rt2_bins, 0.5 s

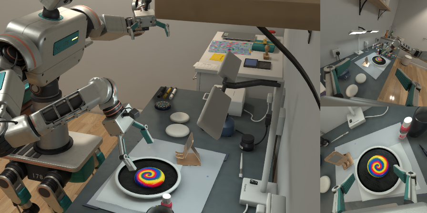R 642 -385 115, 45 11 -89, -11 -98 -18, 128. L 509 128 376, 46 -84 -29, -88 -48 -4, 144. Camera 1000 -1371 816, -26 86 -44, 96 29 1

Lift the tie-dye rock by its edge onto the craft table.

0 133 127 119 107 146 121 29 127 136 129 128 128 128 0
